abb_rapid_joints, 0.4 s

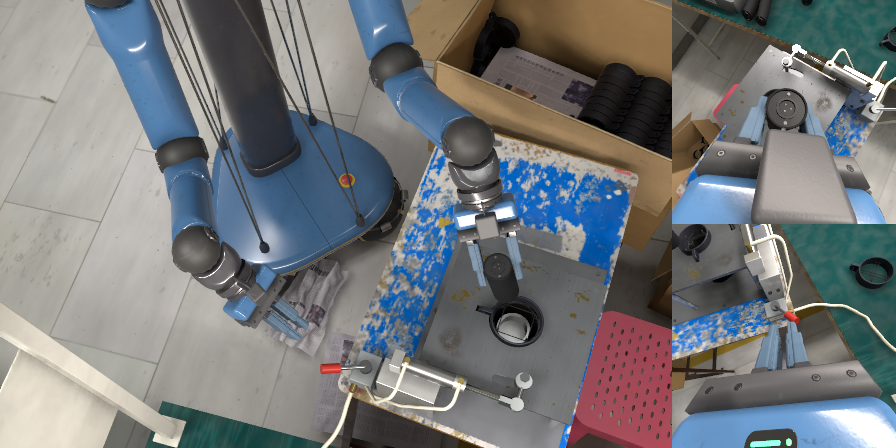R joints 11 19 105 28 -87 147, 647 -222 931, 61 35 -71, 50 -87 0, 12. L joints -9 38 86 2 -79 -21, 765 101 1002, 70 -15 -70, -41 -88 -22, 47. Torso joints 610. Camera 1080 -265 2092, -43 15 -89, 49 86 -9
T_ROB_R: MoveAbsJ [11.2,19.2,104.6,27.8,-87.2,146.7], vmax, fine, tool0;
T_ROB_R: g_MoveTo 12.2;
T_ROB_L: MoveAbsJ [-8.8,37.9,86.4,2.4,-78.7,-21.0], vmax, fine, tool0;
T_ROB_L: g_MoveTo 47.1;
Set_torso [610.4];

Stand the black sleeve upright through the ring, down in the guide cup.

T_ROB_L: MoveAbsJ [-4.9,42.5,73.5,9.9,-68.6,-12.9], vmax, fine, tool0;
T_ROB_L: g_MoveTo 37.1;
